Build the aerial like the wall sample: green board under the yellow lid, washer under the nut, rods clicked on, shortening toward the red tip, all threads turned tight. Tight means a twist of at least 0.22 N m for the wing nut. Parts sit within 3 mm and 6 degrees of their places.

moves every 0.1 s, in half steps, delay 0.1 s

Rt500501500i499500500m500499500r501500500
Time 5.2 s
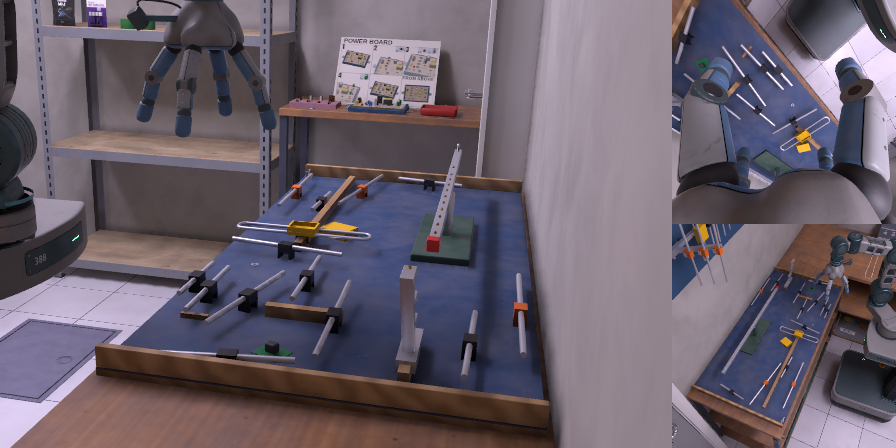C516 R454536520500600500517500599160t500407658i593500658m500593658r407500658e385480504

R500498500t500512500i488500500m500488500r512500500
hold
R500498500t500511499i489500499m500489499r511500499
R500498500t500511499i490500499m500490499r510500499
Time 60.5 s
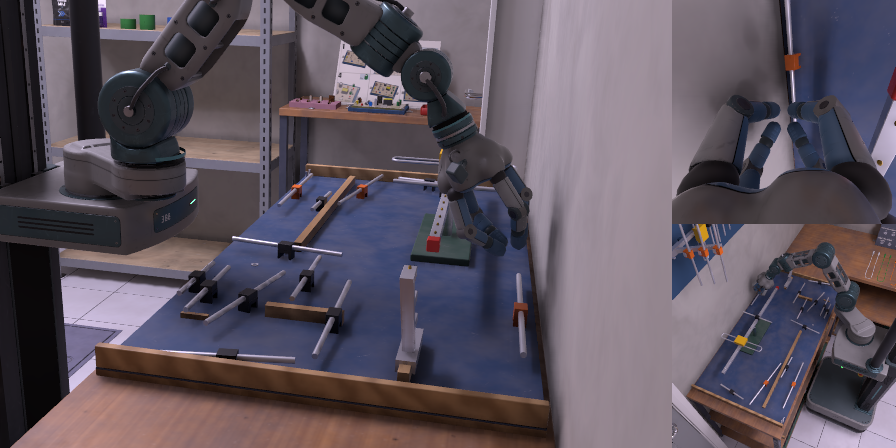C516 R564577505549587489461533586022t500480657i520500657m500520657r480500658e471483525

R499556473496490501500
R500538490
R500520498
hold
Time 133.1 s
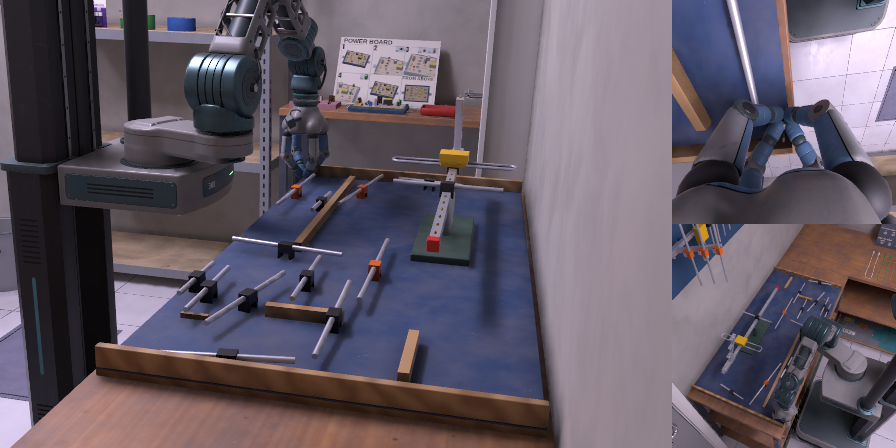C516 R485595691500600500458500591006t500488656i510500655m500513656r488500655e465484639

R496498501500532500500t500499501i501500501m500499500r501500500
R494498501500544500500i502500501e495506497
R494500501500556500500
R496500499500566500500t500501499i498500499m500496498r503500498
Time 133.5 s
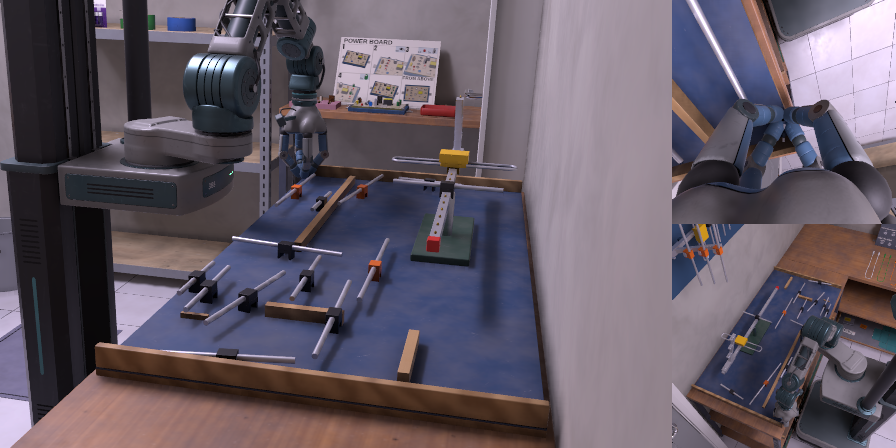C516 R484595692500600500488500599009t500486657i512500656m500514657r487500656e464485639

R498500500500570500500t500504497i494500496m500491495r508500496
R500500500502574500500t500505497i492500495m500490494r509500495
R500500500502576500500t500502499i497500498m500494497r505500497
R502500500500574502500t500499501i502500501m500499500r500500499
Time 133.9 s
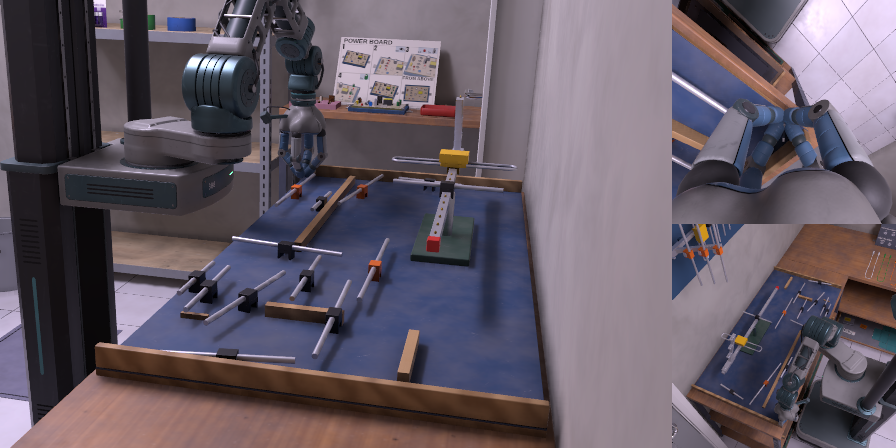C516 R484595692501600500535499594006t500488655i510500654m500513656r488500655e464485639

R506500501500568502500r501500500
R508500500500560500500m500498499r501500500
R507500497500550500500t500501499i498500499m500496498r503500499
R505500497500538500500t500504498i493500497m500491496r508500496
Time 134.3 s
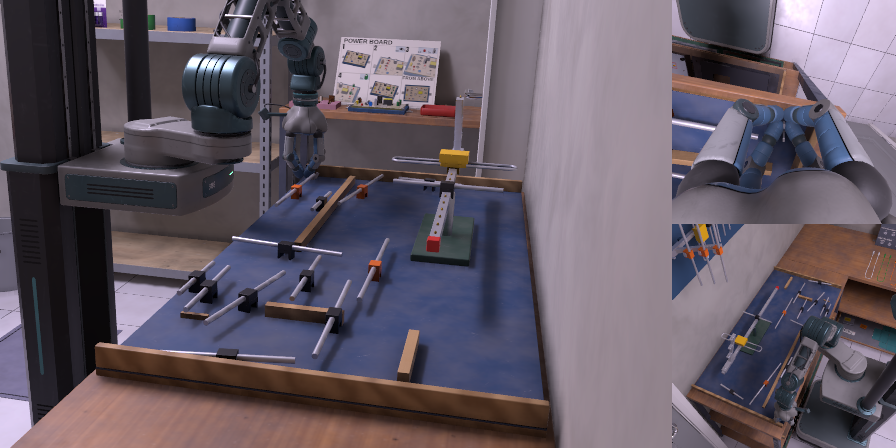C516 R485595692500600500577500564008t500487656i512500655m500514656r487500656e465485639

R504502499500526500500t500505497i492500496m500490495r509500495
R502502500500514500500t500502499i497500498m500494497r505500497
Rt500499501i502500501m500499499r501500500
R500500500
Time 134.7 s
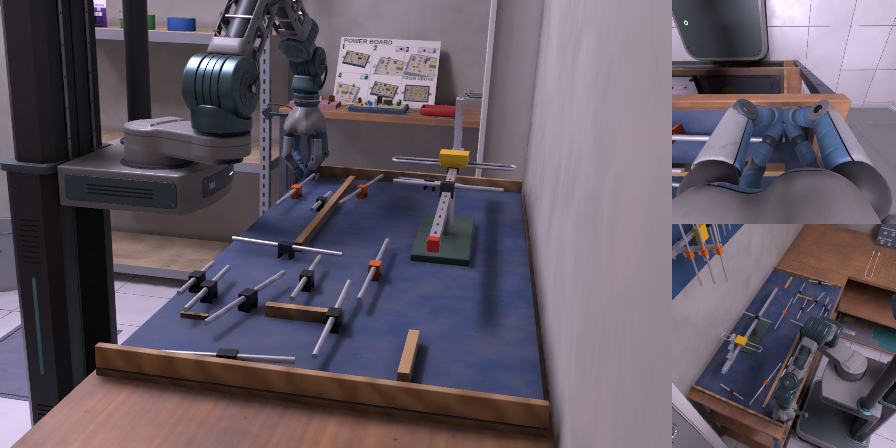C516 R485596691500600500584500554006t500488655i510500655m500513656r488500656e465485639

hold
Rt500501499i498500499m500496498r503500498
Rt500504498i493500497m500491496r508500496
Rt500505497i492500496m500490495r509500495
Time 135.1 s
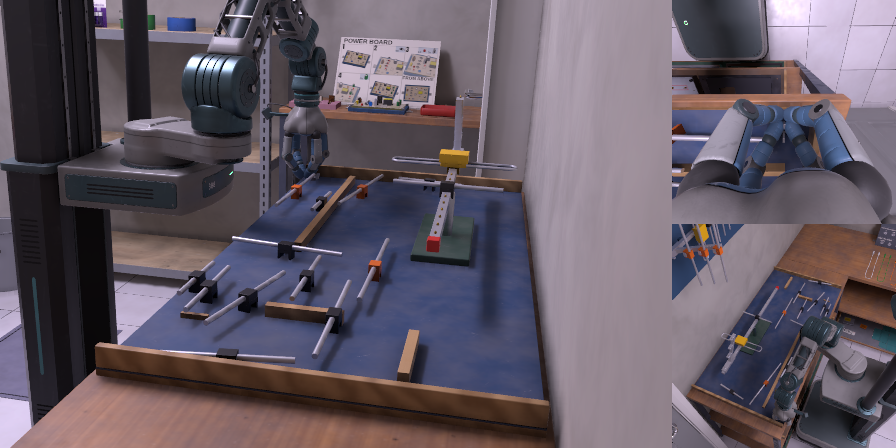C516 R486596691500600500584500554007t500487656i511500655m500513656r488500656e465485639

Rt500501499i499500499m500496498r503500498
Rt500499500i502500500m500499499r500500499
Rt500499501
Rm500498499
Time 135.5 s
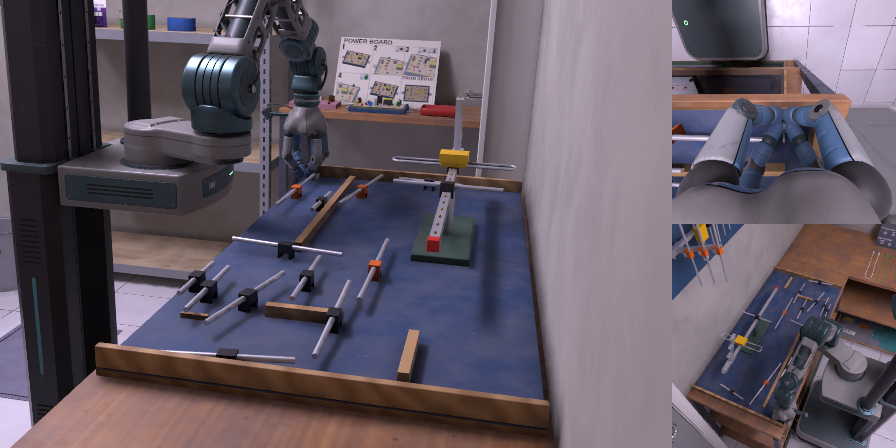C516 R485596691500600500584500554008t500487656i512500655m500514656r487500656e465485639

Rt500502499i497500498m500495497r505500498
Rt500505497i492500496m500490495r509500496
Rr509500496
Rt500500501i500500501m500497499r502500499
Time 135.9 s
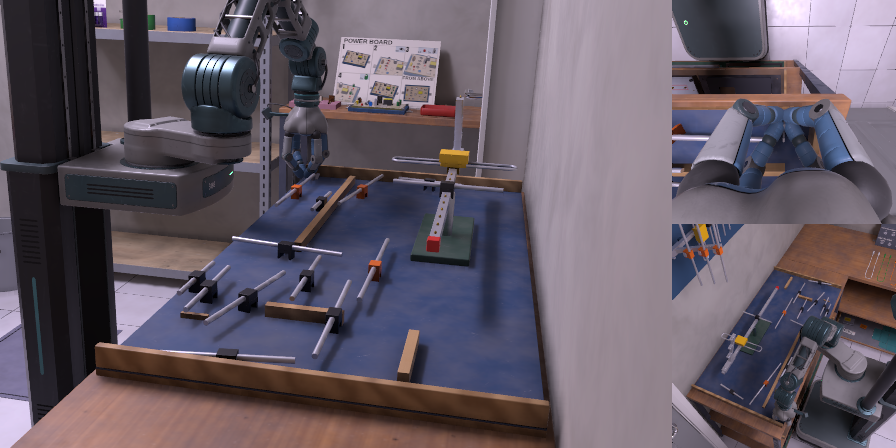C516 R485596691500600500584500554006t500488655i510500654m500513655r488500655e465485639

Rt500498501i502500501m500499500r501500500
Ri501500501r501500500
Rt500500499i499500500m500497499
Rt500504498i494500497m500492496r507500496
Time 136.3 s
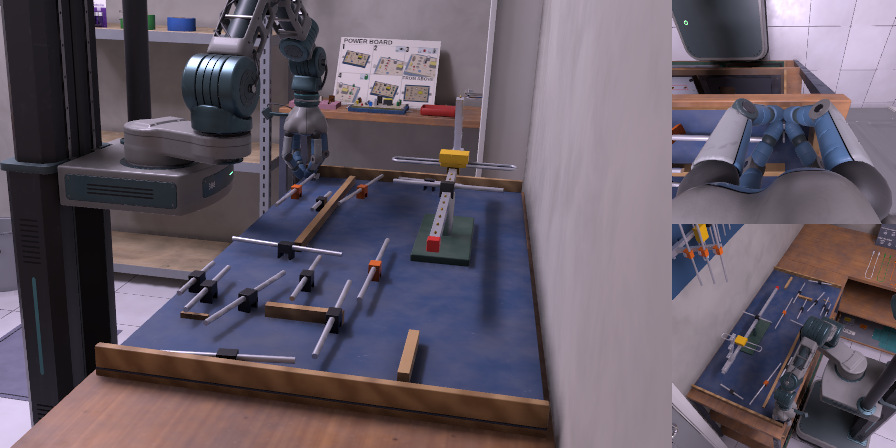C516 R485596691500600500584500554009t500486656i512500656m500514656r487500656e465485639

Rt500505498i492500496m500490495r509500495
Rt500504499i495500497m500492496r507500497
Rt500499501i501500501m500499500r501500500
hold
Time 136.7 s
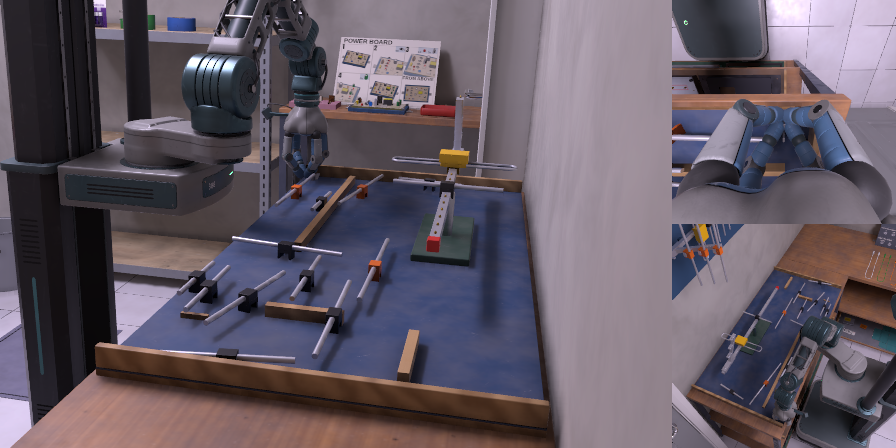C516 R485596691500600500584500554006t500488656i511500655m500513656r488500656e465485639

R498500498t500498501i502500501r500500499
R499500496t500496501i505500501m500502500r497500501
R499500494t500495501i507500501m500505500r495500501
R499500496i506500501r495500501
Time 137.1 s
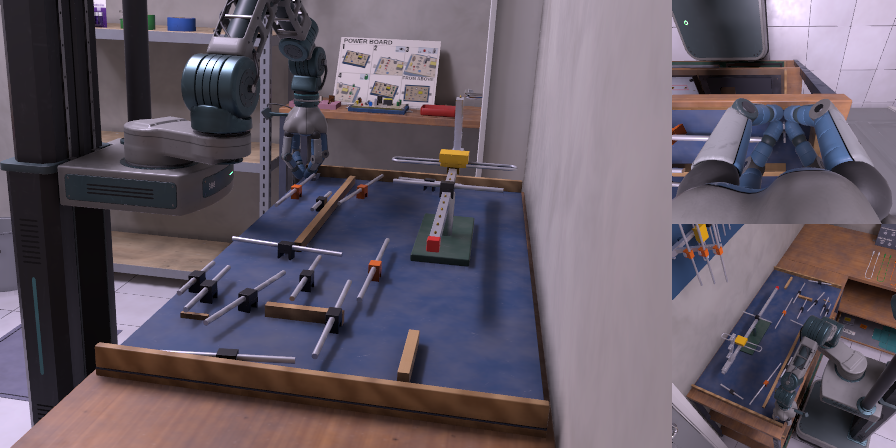C516 R485596691500600500584500554013t500483657i515500657m500516657r485500657e465485638

R498500498m500504501
Rt500499500m500502501
hold
hold
R500488498e494500489
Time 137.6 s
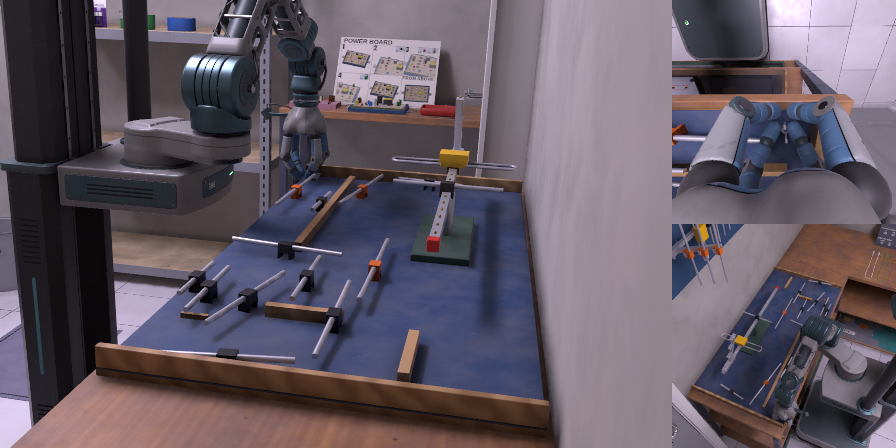C516 R485596690500600500584500554019t500481657i519500657m500519658r481500657e465485638

R502476498
R513468496500494500500
R525468499500486500500t500494500i506500500m500505500r494500500
R525476499500486500500
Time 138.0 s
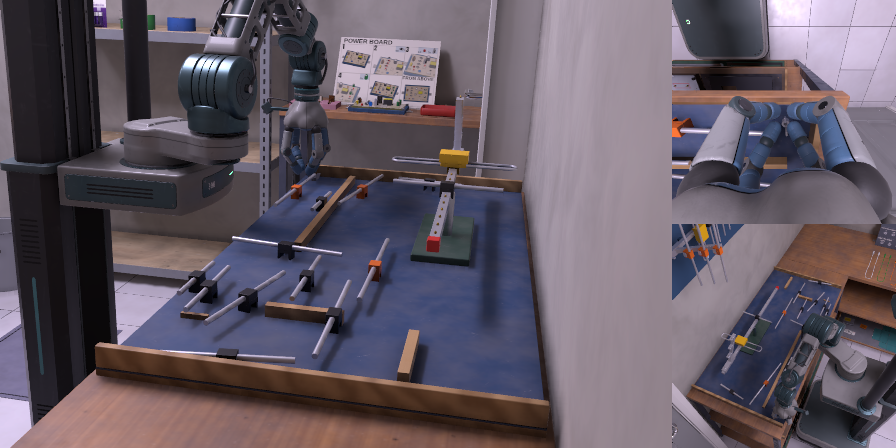C516 R486591690500600500583500555019t500481657i519500657m500519658r481500657e464484636

R517484497500490500500
R508494500
hold
hold
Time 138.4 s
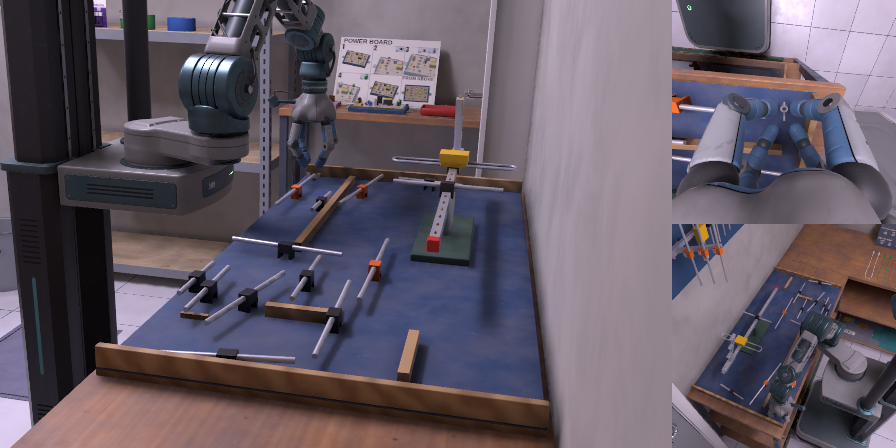C516 R490588690500600500579500562030t500475657i525500657m500524658r475500657e465483635

hold
R500508498
R500518498
R502528498
R500532500
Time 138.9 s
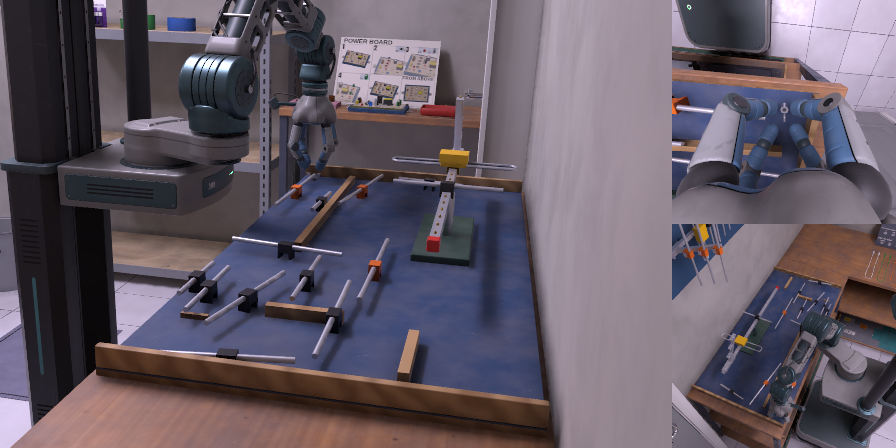C516 R490590690500600500579500562030t500475657i525500657m500524658r475500657e466484635

R500526500
R500518500
hold
hold
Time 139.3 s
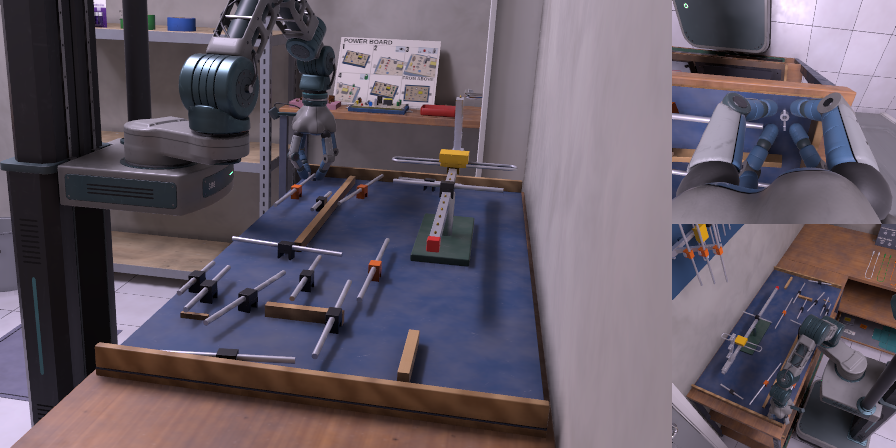C516 R490595690500600500579500562030t500475657i525500657m500524658r475500657e467486638

hold
Rt500505500i495500500m500494500r505500500
hold
Rt500505500m500494500
Rt500505500i495500500m500494500r505500500
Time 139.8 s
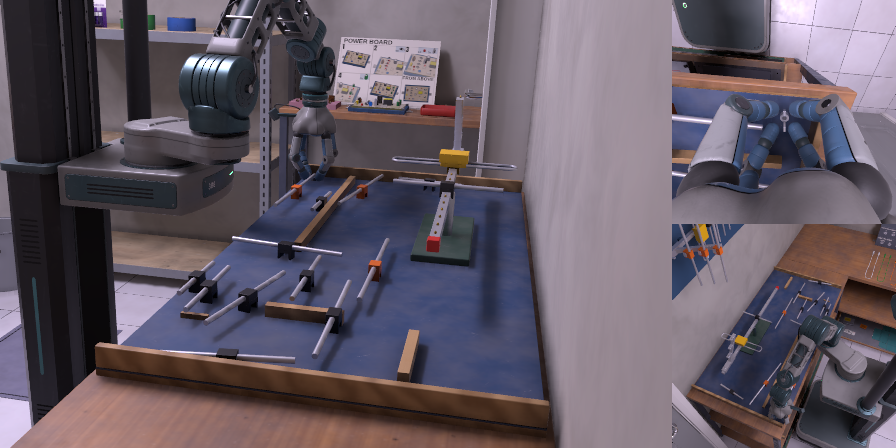C516 R490595690500600500579500562021t500480658i521500657m500520658r479500657e467486638

Rt500505500i495500500m500494500r505500500
Rt500505500i495500500m500494500r505500500
Rt500505500i495500500m500494500r505500500
Rt500505500i495500500m500494499r505500500
